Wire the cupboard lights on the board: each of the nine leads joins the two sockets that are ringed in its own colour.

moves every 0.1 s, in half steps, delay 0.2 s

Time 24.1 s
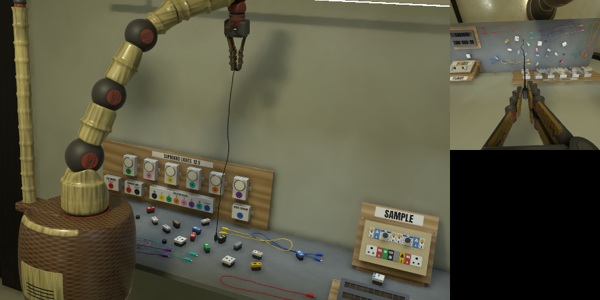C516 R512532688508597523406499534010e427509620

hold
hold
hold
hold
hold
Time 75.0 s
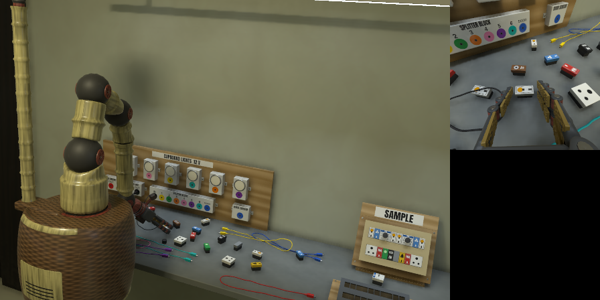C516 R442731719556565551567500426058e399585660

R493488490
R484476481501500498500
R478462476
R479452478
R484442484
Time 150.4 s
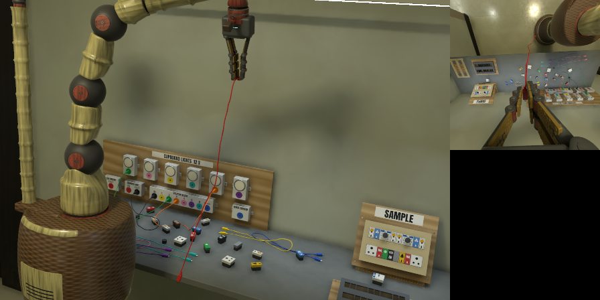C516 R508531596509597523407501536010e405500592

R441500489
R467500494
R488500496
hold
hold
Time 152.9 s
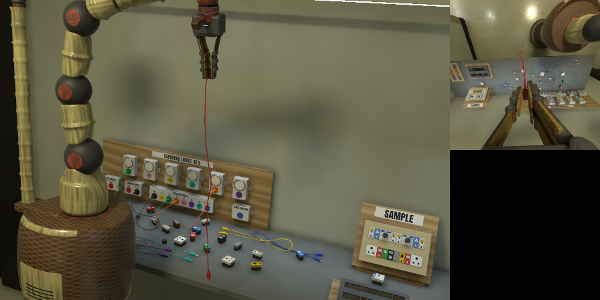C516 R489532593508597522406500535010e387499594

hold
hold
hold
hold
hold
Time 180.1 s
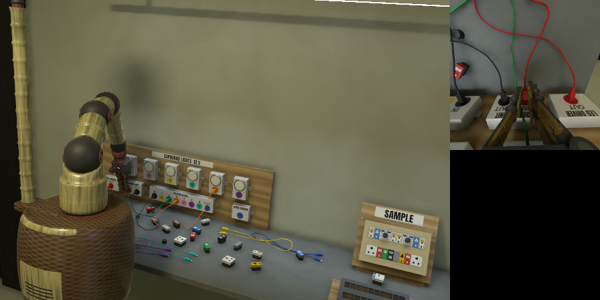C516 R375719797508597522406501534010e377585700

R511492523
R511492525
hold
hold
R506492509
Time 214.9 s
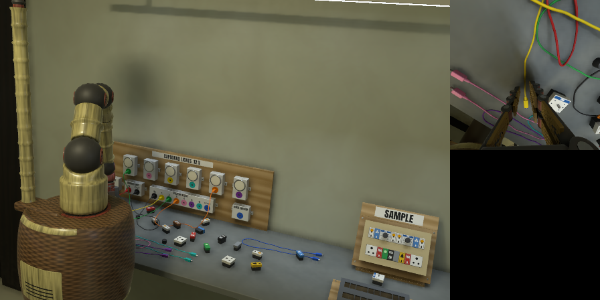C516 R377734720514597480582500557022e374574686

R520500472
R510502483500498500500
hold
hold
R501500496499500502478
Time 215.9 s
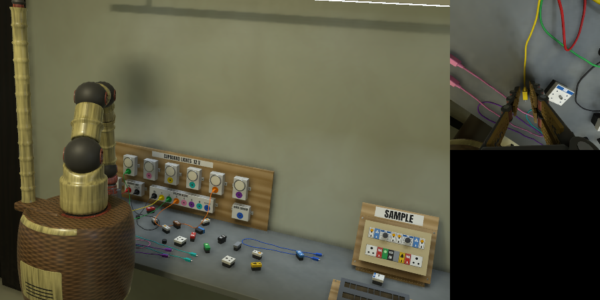C516 R382735714514597481580500560022e377572684

hold
hold
hold
hold
hold
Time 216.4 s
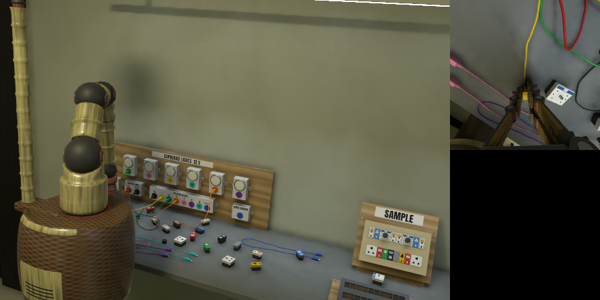C516 R382735714515597481580500560011e377572685

hold
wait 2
R500472503
R499442512500498500500
R493410530500490500500
R488394541500480500500
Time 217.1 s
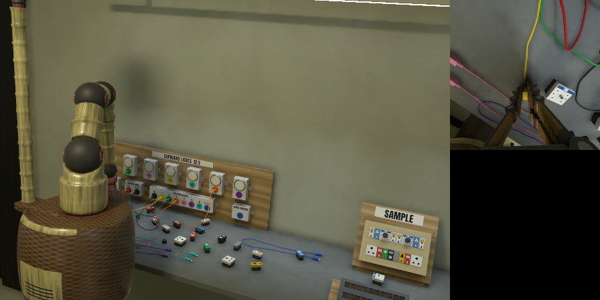C516 R382734714515597480580500560010e377571684

R484386553500468500500
R483386562500458500500
R482390563498450499500
R482392566498444499500
R483392564500438500500
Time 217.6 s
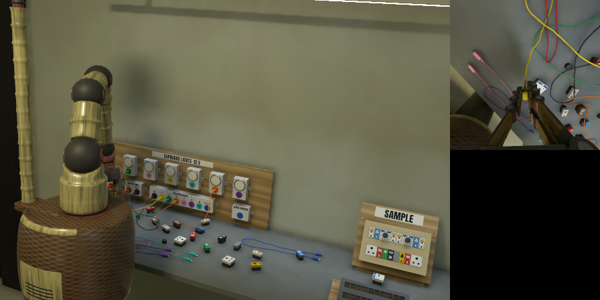C516 R378708725518597485565499576010e375554677

R483392564500436500500
R483394564500432500500
R485396565500432500500
R486396567500430500500
R488396565500428500500
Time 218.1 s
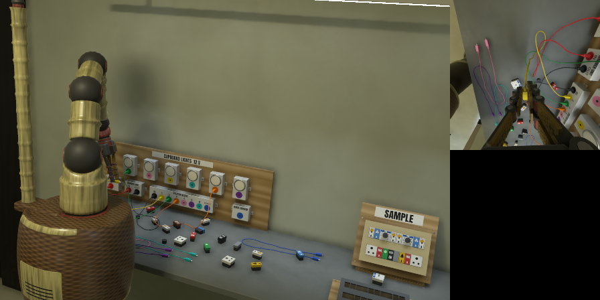C516 R373680743524597497515500599010e372541670

R490394565500430500500
R494392563500432500500
R499390559500432500500
R503388557500434500500
R507382552500440500500
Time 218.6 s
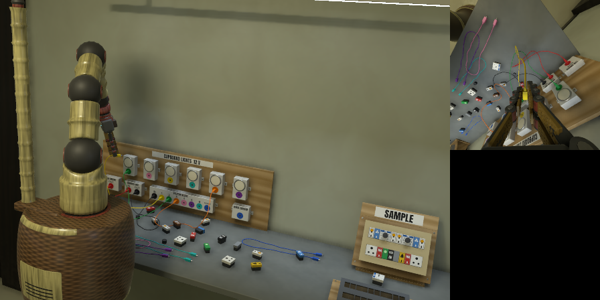C516 R370653761521597512453500588010e373531664

R510380547500444500500
R518378540500448500500
R525376530500456500500
R532374513500468500500
R541376498500478500500
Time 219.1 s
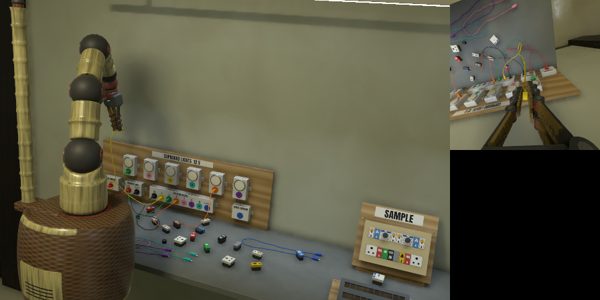C516 R372623775512597521414500551010e378525660

R551382477
R559390459
R571406443
R584426435
R594464437
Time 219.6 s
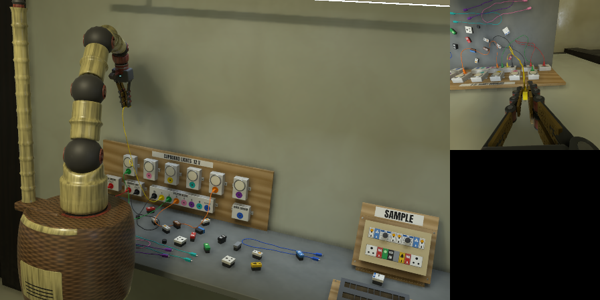C516 R383592773508597523406499535010e384517651

R599504441
R598548453498500499500
R590574464
R578596470
R570602474
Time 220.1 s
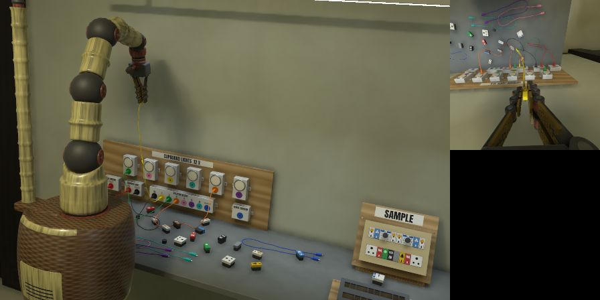C516 R407587758508597523406499535010e391510638

R564608480
R560610482
R556614484
R551616487
R543618492
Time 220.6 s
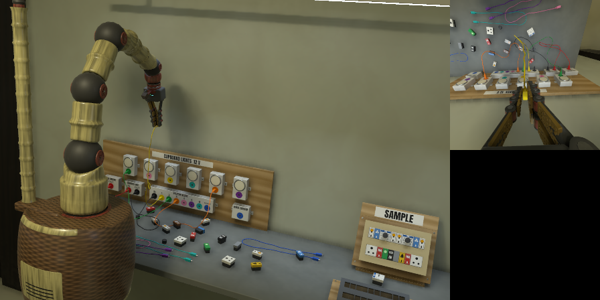C516 R425615754508597522406500535010e398514641

R536620494
R524624498
R513624502
R495624511
R482622519
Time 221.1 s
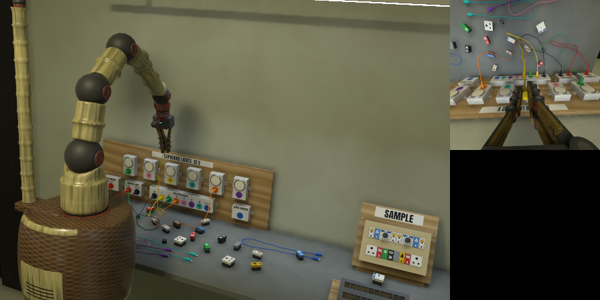C516 R436647752508597522406500535010e405523652

R473616530
R475608541
R487592549
R497572552
R505546548
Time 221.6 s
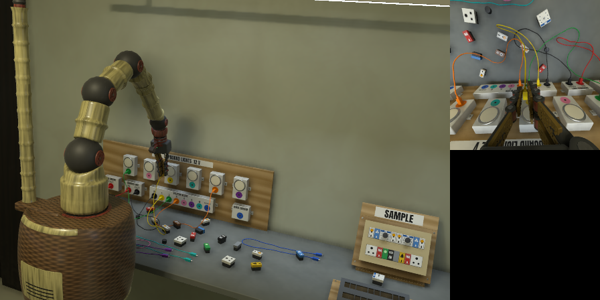C516 R433679759509597522407501536010e407540669

R508526540
R505508524
R503500507
hold
hold
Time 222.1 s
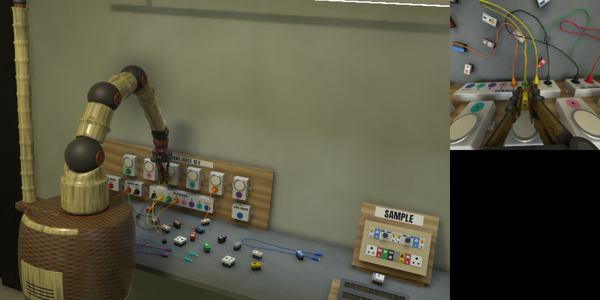C516 R434692771509597522407500536010e409553679

hold
hold
hold
hold
hold
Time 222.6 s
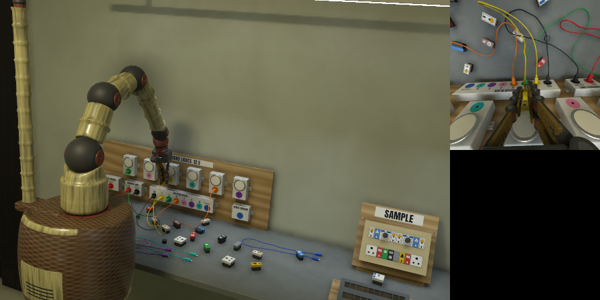C516 R433692771509597522407500536010e409553679

R506494502500498500500
R511496508500496500500
R512496511
R509498509
R506496509
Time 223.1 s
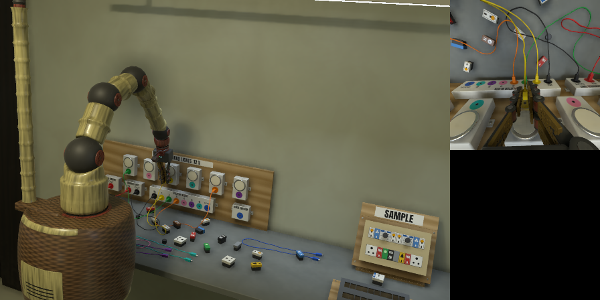C516 R435691772508597522406500534010e409554680

R506496509
R506494512
R508494513
R508492516
R509492519
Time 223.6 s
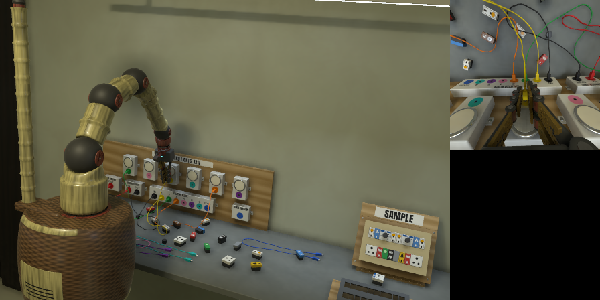C516 R436692774508597521406500534010e410556682

R511492523
R511490525
hold
hold
R505492511
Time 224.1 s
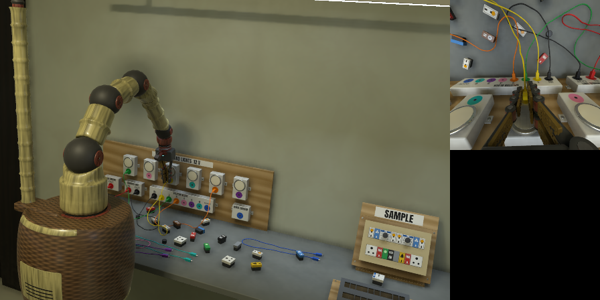C516 R436692776507598520406500534010e411558683

R502494501
R501496496
R499496492
R499496492
hold
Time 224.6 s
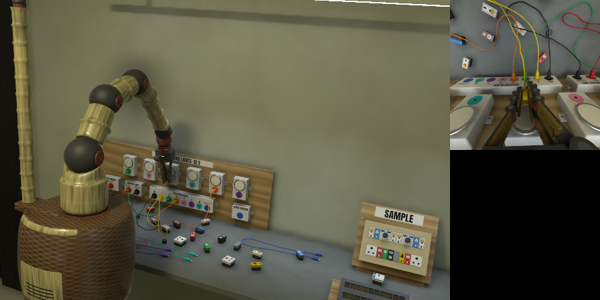C516 R436692776508597522406500534010e410557682

hold
R499494492500500500522
hold
hold
hold
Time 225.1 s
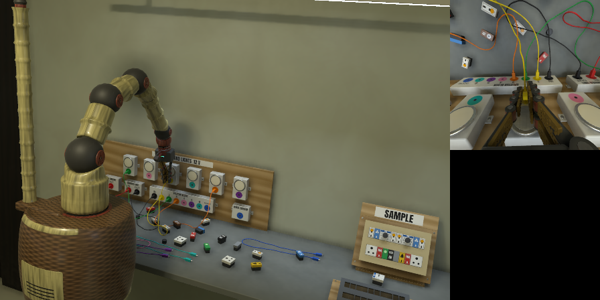C516 R436692776508597523406500534010e410556681

hold
hold
hold
hold
hold
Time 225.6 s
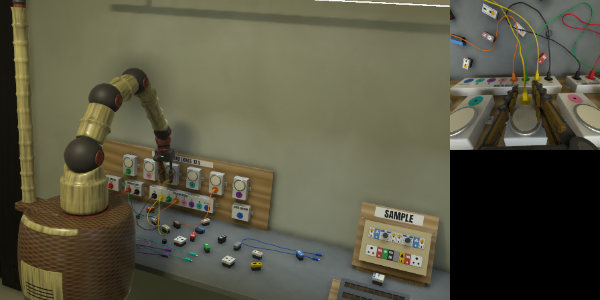C516 R436691775508597522406500534033e410555681

R501496496
hold
hold
hold
R499472492
R496446485
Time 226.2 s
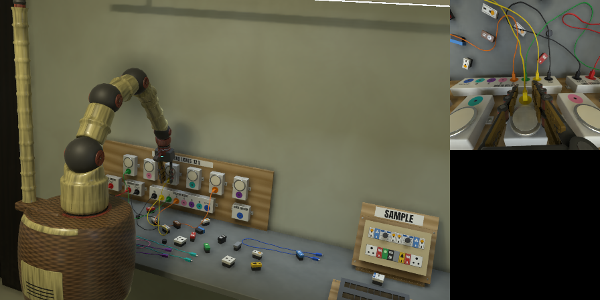C516 R436692775508597522406500534032e410556681

R494418478
R492410470
R488418469
R480438466
R460458449
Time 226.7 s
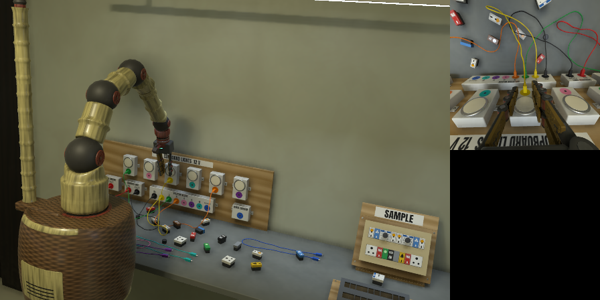C516 R434678771509597523406500534032e408545674

R440466429
R426472415
R423476412
R430484422
R442490433499500502500
